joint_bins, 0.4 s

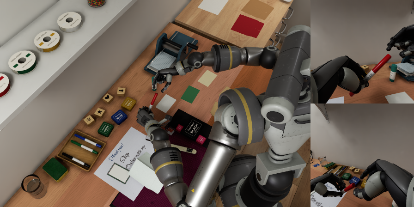R joints 92 -12 -89 72 89 -29 35, 483 375 194, -53 52 -67, 62 78 12, 16, tips 12 19 104, 13 59 105, 5 37 62, -8 34 56, -18 33 50. L joints -38 32 40 132 24 -21 77, 421 434 122, 67 -32 -67, -61 -75 -25, 6, tips 11 -30 104, 18 -49 105, 4 -49 105, -11 -47 102, -23 -46 92. Torso joints 184. Camera -279 543 1267, 54 -11 -84, -21 -98 -1

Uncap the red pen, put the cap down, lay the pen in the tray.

119 117 121 118 118 136 132 51 128 128 128 128 128 128 128 128 128 128 128 128 128 128 128 134 128 129 137 123 98 131 0 131 123 122 128 131 125 128 131 127 128 128 128 128 128 128 128
